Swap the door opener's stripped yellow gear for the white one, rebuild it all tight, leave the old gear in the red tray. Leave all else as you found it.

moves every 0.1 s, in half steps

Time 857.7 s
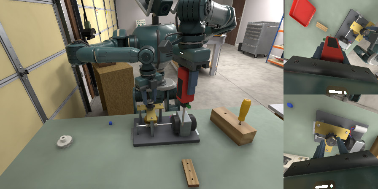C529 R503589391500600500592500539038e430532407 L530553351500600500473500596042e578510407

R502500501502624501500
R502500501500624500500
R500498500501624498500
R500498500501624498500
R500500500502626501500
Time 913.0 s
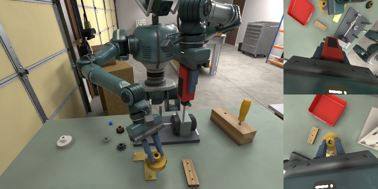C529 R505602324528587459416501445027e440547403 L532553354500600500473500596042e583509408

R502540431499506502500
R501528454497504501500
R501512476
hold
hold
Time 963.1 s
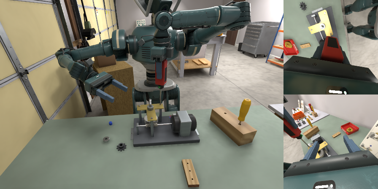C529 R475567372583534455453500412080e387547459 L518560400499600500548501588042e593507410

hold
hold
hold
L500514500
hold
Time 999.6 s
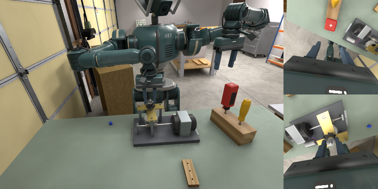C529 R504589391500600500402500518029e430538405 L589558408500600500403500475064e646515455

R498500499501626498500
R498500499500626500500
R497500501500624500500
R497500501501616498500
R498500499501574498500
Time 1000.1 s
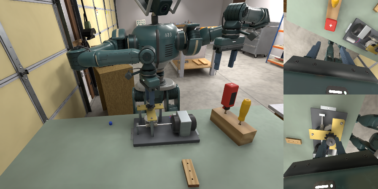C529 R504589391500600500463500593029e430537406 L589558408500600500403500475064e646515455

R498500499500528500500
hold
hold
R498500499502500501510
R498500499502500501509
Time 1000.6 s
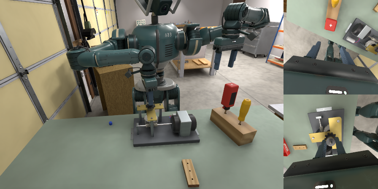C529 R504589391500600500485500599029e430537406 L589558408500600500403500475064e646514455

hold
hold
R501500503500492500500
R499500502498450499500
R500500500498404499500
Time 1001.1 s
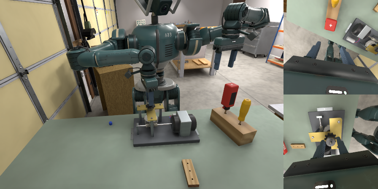C529 R503589391500600500479500598038e430537406 L589558408500600500403500475064e646514455

R500500500497380501500
R500500500497376501500
R500500500500376500500
R500500500500376500500e500496500 Le499500502
R501500498498376499500
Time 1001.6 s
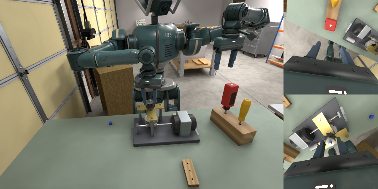C529 R503589391500600501401500517038e430538406 L589558408500600500403500475064e646514455

R500500500497378501500
R500500500497376501500
R500500500498376499500
R500500500500376500500
R500500500500378500500
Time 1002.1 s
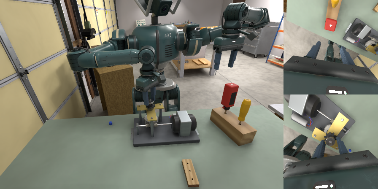C529 R503589391500600500442500419038e430539406 L589558408500600500403500475064e646514455

R500500500498376499500
R500500500498376499500
R500500500497376501500e501496498
R500500500497376501500
R500500500500376500500
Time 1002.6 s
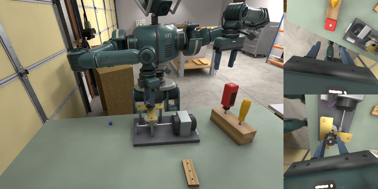C529 R503589391500600500548500412038e430539406 L589558408500600500403500475064e646514455

R500500500500378500500
R500500500498376499500
R500500500498376499500
R500500500497376501500
R500500500499384502462
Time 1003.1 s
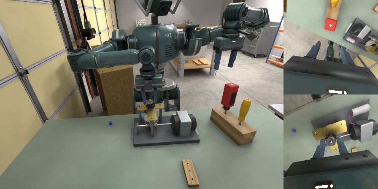C529 R503589391500600500600500505038e430540406 L589558408500600500403500475064e646514455

R500500500500426500500
R500500500500472500500
hold
R498500499500508500500
R498500499500550500500e498490499
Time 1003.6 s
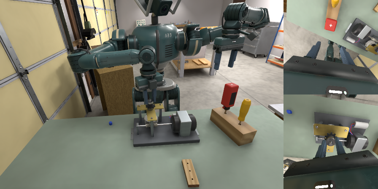C529 R504589391500600500593500536028e430540406 L589558408500600500403500475064e646514455

R498500499502596501500
R498500499502620501500
R498500499502624501500
R498500499502626501500
R498500499502624501500
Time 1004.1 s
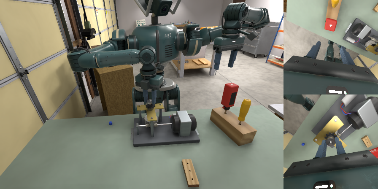C529 R504589391500600500581500441028e430539406 L589558408500600500403500475064e646515455

R498500499502624501500
R498500499502622501500
R498500499502624501500
R498500499502624501500e500494500
R498500499502624501500
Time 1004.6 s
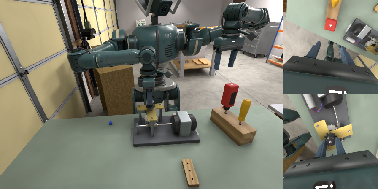C529 R504589391500600500482500402028e430539406 L589558408500600500403500475064e646514455

R498500499503624499500
R498500499503626499500
R498500499503626499500
R498500499503624499500e497494501
R498500499501624498500
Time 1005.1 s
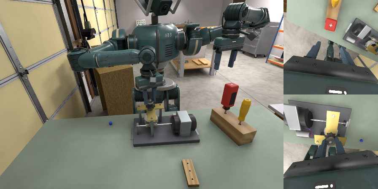C529 R504589391500600500403500474028e430538406 L589558408500600500403500475064e646514455

R498500499500624500500
R498500499502624501500
R498500499503624499500
R498500499503626499500e497494501 Le499500502
R499500502500628500500
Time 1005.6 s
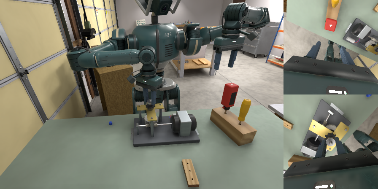C529 R504589391500600500426500567030e430538406 L589558408500600500403500475064e646514455

R499500502500618500500
R500500500500578500500
R500500500500532500500
hold
hold
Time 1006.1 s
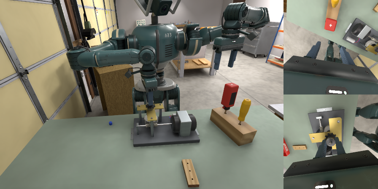C529 R503589391500600500484500599028e430537406 L589558408500600500403500475064e646514455

R500500500501502498513
hold
hold
hold
R500496500
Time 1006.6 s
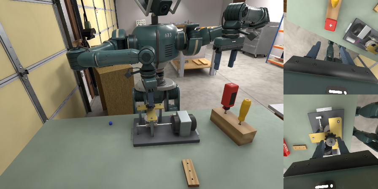C529 R503589391501600500484500599041e430537406 L589558408500600500403500475064e646514455

R500476500
R498456499499500502491
R487460495499498502500
R468480493500494500500
R442508486500488500500
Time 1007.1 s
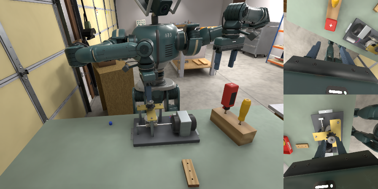C529 R502582390500600500484500599032e427534407 L589558408500600500403500475064e646514455

R424532486500484500500
R414548492500480500500
R414554501500478500500
R416558506499478502500
R418560512499476502500
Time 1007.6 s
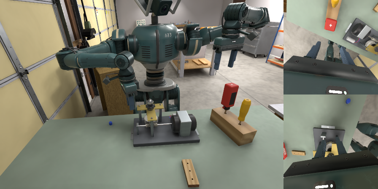C529 R479594389500600500465500594032e410540419 L589558408500600500403500475064e646514455

R420562520500476500500
R422562525500476500500
R425562531499476502500
R429560538499476502500
R433560542500480500500
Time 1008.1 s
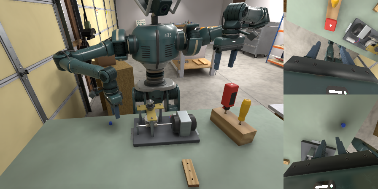C529 R461609395500600500447500585032e396546436 L589558408500600500403500475064e646514455

R439556545500482500500
R453542539500488500500
R470528527500492500500
R486514515
hold
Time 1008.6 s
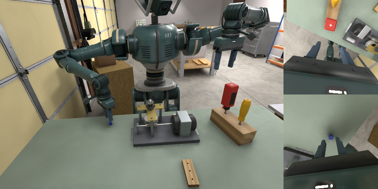C529 R448620405500600500437500578032e390546449 L589558408500600500403500475064e646514455

R500500500
hold
hold
R502520501
R502538501e505508489
R502544501e507508486
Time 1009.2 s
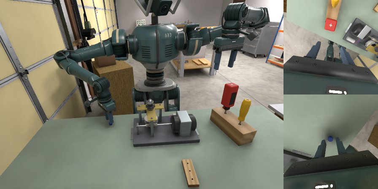C529 R448625405500600500437500578032e390547448 L589558408500600500403500475064e646514455

R500534500
R500520500
hold
hold
R500500500500500500468
hold
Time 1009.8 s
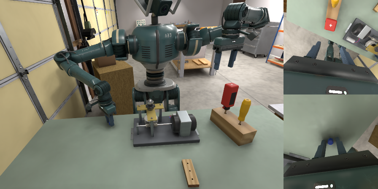C529 R448629405500600500437500578031e391548446 L589558408500600500403500475064e646514455

hold
hold
hold
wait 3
R500490500
R502478501
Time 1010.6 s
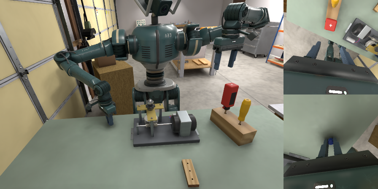C529 R448628405500600500437500578017e391548447 L589558408500600500403500475064e646514455

R510454498500498500500
R522432496500494500500
R542420492500490500500
R559418490500486500500
R571422489502486501500
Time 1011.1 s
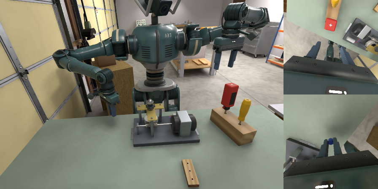C529 R455613404501600500433501575017e392545442 L589558408500600500403500475064e646514455

R576426487502486501500e540476426
R580432485500484500500
R582432484500484500500
R586436486500484500500
R589438485500484500500
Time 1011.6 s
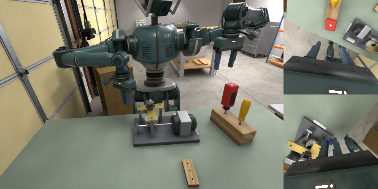C529 R478593400500600500423500563017e406539422 L589558408500600500403500475064e646514455

R589444485501484498500
R590446483501486498500
R589454485500488500500
R586464486500490500500
R564488490500492500500
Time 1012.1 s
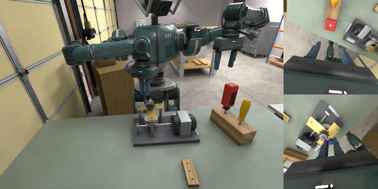C529 R501580396499600500416499553017e427532407 L589558408500600500403500475064e646514455

R538506492499496497500
R515512497499498497500
hold
hold
hold
hold
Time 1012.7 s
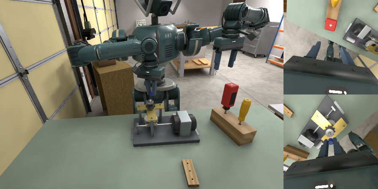C529 R506581395500600500414500552017e432533405 L589558408500600500403500475064e646514455

R492504489
R487508478
R487508478
R491506486
R497510496
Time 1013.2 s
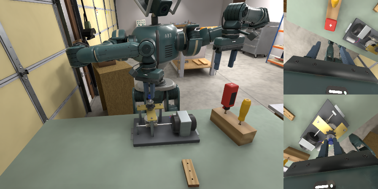C529 R504582391500600500414500552017e430534406 L589558408500600500403500475064e646514455

R500516500
R500518500
R500514500
R500512500
R500514500
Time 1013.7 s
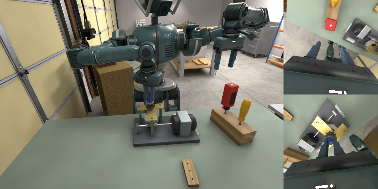C529 R504585391500600500414500552017e430536406 L589558408500600500403500475064e646514455

hold
R498514499
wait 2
R498504499
R498496499
R498494499
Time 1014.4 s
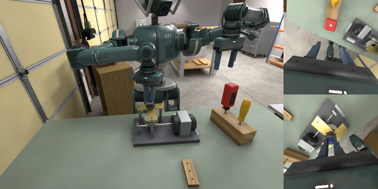C529 R504586391500600500414500551017e430536406 L589558408500600500403500475064e646514455

hold
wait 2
R498496499
R498500499500500500519
hold
hold
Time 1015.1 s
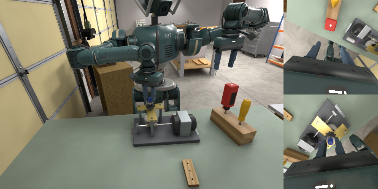C529 R503586391500600500414500551032e430536406 L589558408500600500403500475064e646514455

hold
R500496500
R500482500
R499464502500500500524
R494452512
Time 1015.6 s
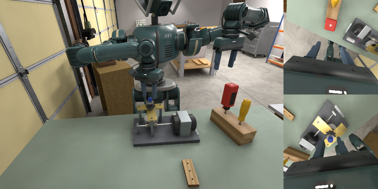C529 R503580391500600500414500552044e430534406 L589558408500600500403500475064e646514455

R487448529e486464511
R478446547e476462517
R469444561e471466521
R466448566e468476522
R468454562
